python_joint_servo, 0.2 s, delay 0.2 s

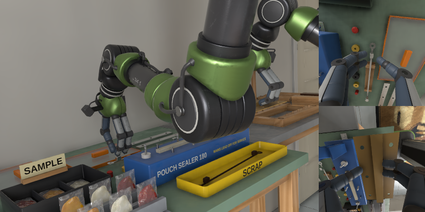R joints -20 -18 144 -13 -88 -164, 358 -145 135, 0 0 -100, -100 0 0, 38, tips 0 -28 129, 12 28 130, -12 28 130. L joints -13 15 93 -8 -71 -167, 604 119 49, -3 0 -100, 100 1 -3, 21, tips 0 19 146, 12 -19 147, -12 -18 147. Torso joints 608. Base. Camera -113 570 292, 75 -64 -17, -66 -75 -9
right.servo_j([-0.351, -0.311, 2.517, -0.220, -1.541, -2.864])
right.gripper.move(0.038)
right.move_thumb(0.000, -0.028, 0.129)
right.move_index(0.012, 0.028, 0.130)
right.move_middle(-0.012, 0.028, 0.130)
left.servo_j([-0.219, 0.261, 1.631, -0.147, -1.243, -2.913])
left.gripper.move(0.021)
left.move_thumb(0.000, 0.019, 0.146)
left.move_index(0.012, -0.019, 0.147)
left.move_middle(-0.012, -0.018, 0.147)
torso.move(0.608)
base.move(0.000, 0.000, 0.000)

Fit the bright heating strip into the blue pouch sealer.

right.gripper.move(0.024)
right.move_thumb(0.000, -0.016, 0.124)
right.move_index(0.012, 0.022, 0.129)
right.move_middle(-0.012, 0.020, 0.128)
left.servo_j([-0.220, 0.250, 1.589, -0.150, -1.191, -2.904])
left.move_thumb(0.000, 0.020, 0.146)
left.move_index(0.012, -0.018, 0.147)
